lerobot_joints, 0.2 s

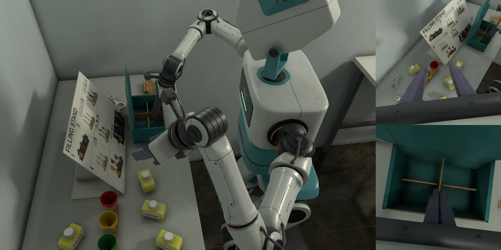R joints 92 59 -100 121 -111 71 61, 471 -231 64, 34 4 -94, 11 -99 0, 2. L joints 90 64 -33 106 -77 102 7, 446 272 419, 52 -44 -74, -66 -75 -2, 52. Torso joints 322. Base. Camera 363 805 1041, -3 -70 -71, -100 4 0
{"right_j1.pos": 92.0, "right_j2.pos": 58.6, "right_j3.pos": -100.3, "right_j4.pos": 121.0, "right_j5.pos": -111.1, "right_j6.pos": 71.5, "right_j7.pos": 60.6, "right_grip.pos": 2, "left_j1.pos": 90.3, "left_j2.pos": 63.5, "left_j3.pos": -33.3, "left_j4.pos": 106.2, "left_j5.pos": -76.7, "left_j6.pos": 101.6, "left_j7.pos": 7.0, "left_grip.pos": 40, "t1.pos": 322.0, "forward.pos": 0.0, "left.pos": 0.0, "turn_left.pos": 0.0}

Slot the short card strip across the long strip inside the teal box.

{"right_j1.pos": 90.2, "right_j2.pos": 58.4, "right_j3.pos": -101.0, "right_j4.pos": 120.6, "right_j5.pos": -113.3, "right_j6.pos": 70.1, "right_j7.pos": 61.2, "right_grip.pos": 0, "left_j1.pos": 90.3, "left_j2.pos": 63.5, "left_j3.pos": -33.3, "left_j4.pos": 106.2, "left_j5.pos": -76.7, "left_j6.pos": 101.7, "left_j7.pos": 6.9, "left_grip.pos": 40, "t1.pos": 322.0, "forward.pos": 0.0, "left.pos": 0.0, "turn_left.pos": 0.0}
